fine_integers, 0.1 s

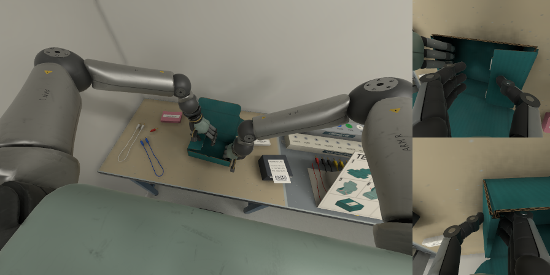R 480 -65 34, 31 3 -95, 4 100 4, 3, tips 0 -2 143, 23 20 145, 0 19 146, -23 18 146. L 498 88 118, -2 -28 -96, 8 96 -28, 56, tips 0 37 145, 23 -37 147, 0 -36 147, -23 -36 146. Base. Head 11 56. Camera 126 13 701, 55 11 -83, 19 -98 0
47993,-6504,3381,618,28270,490,321,0,-166,14297,2303,2043,14542,0,1925,14578,-2303,1827,14577,49771,8846,11836,-1215,-31009,4506,5593,0,3750,14460,2303,-3662,14674,0,-3613,14674,-2303,-3631,14641,0,0,0,1932,9771

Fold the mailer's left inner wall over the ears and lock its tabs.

47984,-6458,3445,627,28279,478,0,0,2336,12580,2303,708,14111,0,345,14030,-2303,311,14040,49876,9727,12894,-1208,-31004,4686,5489,0,3639,14464,2303,-3627,14670,0,-3592,14613,-2303,-3593,14660,4,14,-1,1932,9771
